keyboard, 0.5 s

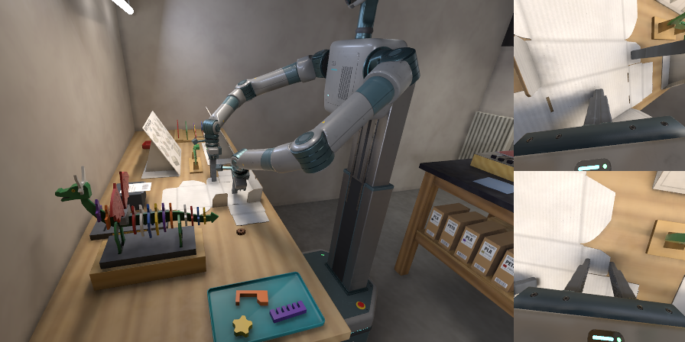R -204 583 1224, 2 100 -8, -26 8 96, 46. L -84 581 1081, -16 82 55, -22 -57 79, 0. Base. Camera 1478, 1 40 91, 100 -4 0

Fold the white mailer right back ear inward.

R> d1 r21 s4 x1
